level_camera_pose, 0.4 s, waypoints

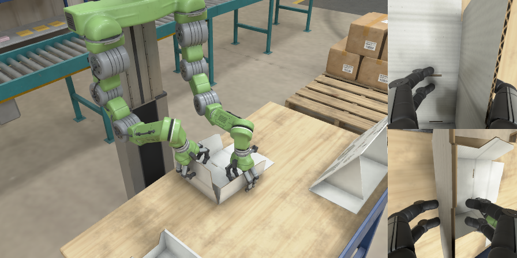R -33 897 1024, 31 91 27, 68 -41 61, 45, tips 18 -30 131, 18 30 131, -18 30 131, -18 -31 131. L 145 1002 1045, 2 100 -2, 66 -3 -75, 70, tips 18 43 145, 18 -43 145, -18 -43 145, -18 43 145. Base. Camera 1839, -3 57 82, 100 5 0
R492724506531591527568459561045t500500500i500500500m500500500r500500500 L536751511502600498566497425070t500500500i500500500m500500500r500500500 B500500500

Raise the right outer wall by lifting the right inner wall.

R498723511534589530567455559045t500501500i500501500m500501500r500501499 L536754512504600496566495425071i500500502m500496502
